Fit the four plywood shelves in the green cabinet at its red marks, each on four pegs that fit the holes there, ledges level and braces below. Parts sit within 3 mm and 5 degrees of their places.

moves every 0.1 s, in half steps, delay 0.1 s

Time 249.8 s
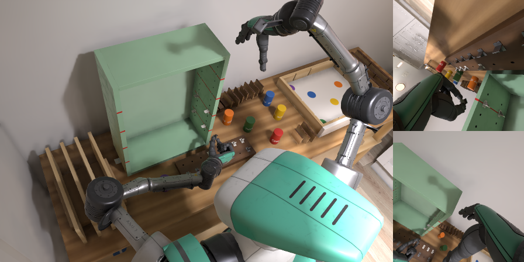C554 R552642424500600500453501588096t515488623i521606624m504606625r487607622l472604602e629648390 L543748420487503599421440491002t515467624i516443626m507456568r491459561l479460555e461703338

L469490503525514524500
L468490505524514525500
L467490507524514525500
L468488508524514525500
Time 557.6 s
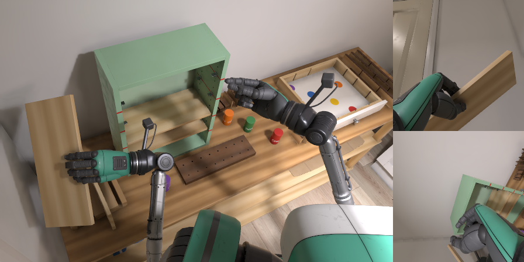C554 R535633383402479503493546588010t516529625i515564625m506543574r490540566l478539559e626692316 L445677352404528506527583549007t516466625i523444627m504445625r487448622l473449609e498721285

L560510482493508536500e487486436
L564514480491512535500e487482436
L569516476492514533500i497518492m500501500l499500500e485478435
L574518475491516532500e485476440
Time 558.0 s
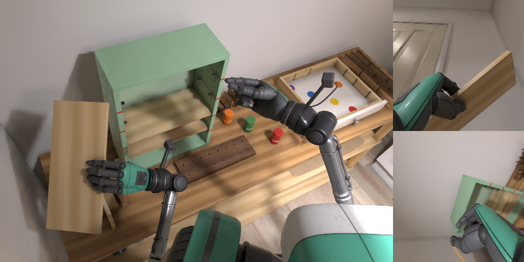C554 R535633383402479503493546588010t516529625i515564625m506543574r490540566l478539559e626692316 L458679348401502513508590543007t516467625i523444627m504445625r487448622l473449609e495718271

L580516481492520531500e484476448
L583514487491524528500e484478458
L583512495491528525500l501501500e483480467
L584510503488530521500e488484478
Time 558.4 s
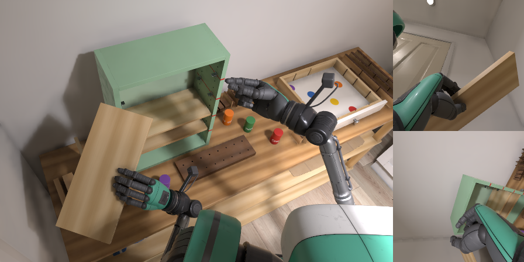C554 R535633383402479503493546588010t516529625i515564625m506543574r490540566l478539559e626692316 L476682345406483530495593537007t516467625i524445626m504445625r487448622l472448609e492713260

L583508519488530518500e499494490
L584506536486530517500
L577504554483530515500
L568500564480528516500
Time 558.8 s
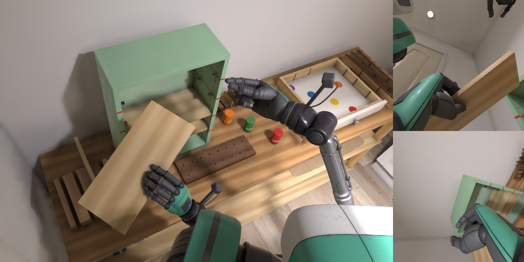C554 R535633383402479503493546588010t516529625i515564625m506543574r490540566l478539559e626692317 L495684351419476553491595529007t516467625i524445626m504445625r487448622l473448610e492712257

L562500570478528515500
L562498570477528513500e484508535
L561500567475528512500
L558500560475528510500
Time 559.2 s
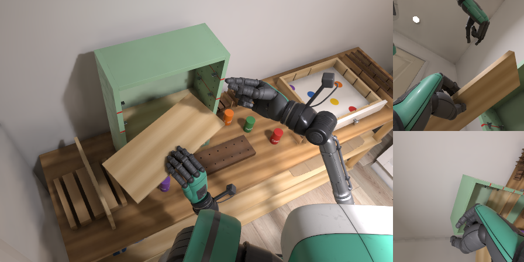C554 R535633383402479503493546588010t516529625i515564625m506543574r490540566l478539559e626692317 L510684366434480572486598515007t516467625i524445626m504445625r487448622l473448610e490714264

L552498549474526507500
L545496537476524503500
L530494527478520497500i495518492r501506497l502502499
L516494520481516492500
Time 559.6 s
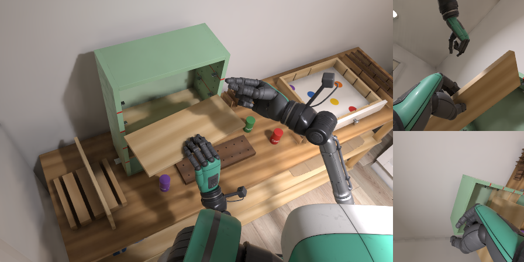C554 R535633383402479503493546588010t516529625i515564625m506543574r490540566l478539559e626692317 L521685376449493586485599499007t516467625i524445626m504445625r487448622l473448610e490715267

L498498525489510495500
L485502533496504499500i499517493r501504498l499500500
L482504531
L487502520
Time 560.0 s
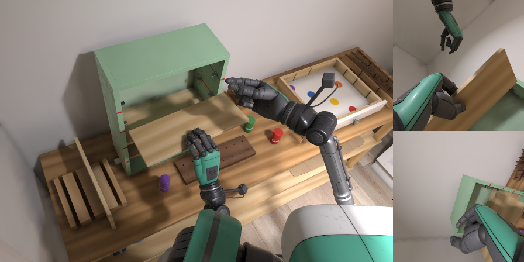C554 R535633383402479503493546588010t516529625i515564625m506543574r490540566l478539559e626692316 L521686383454501589488599492007t515467625i520444626m504445625r487449622l473449609e490715268

L494500508
hold
hold
hold
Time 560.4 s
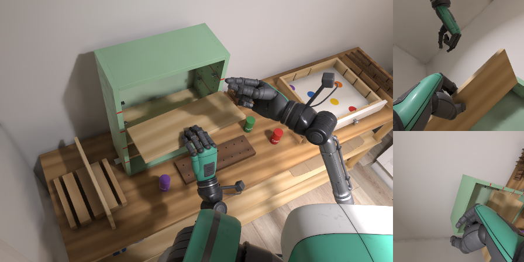C554 R535633383402479503493546588010t516529625i515564625m506543574r490540566l478539559e626692317 L520686384454501589488599492007t515467625i520444626m504445625r488449622l473449609e490716269

L501496503499500504500
L500496507497502508500
L500496507497504508500
L500496507497504508500
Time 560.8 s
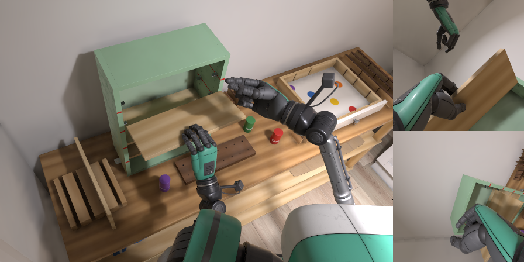C554 R535633383402479503493546588010t516529625i515564625m506543574r490540566l478539559e626692317 L520686386455501589484598491007t515467625i520444626m504445625r488449622l473449609e489715269

L496498514
L491502521501500503500e492502519
L484504528i500518492r501503499l500501500e492502523
L481506533e495502526
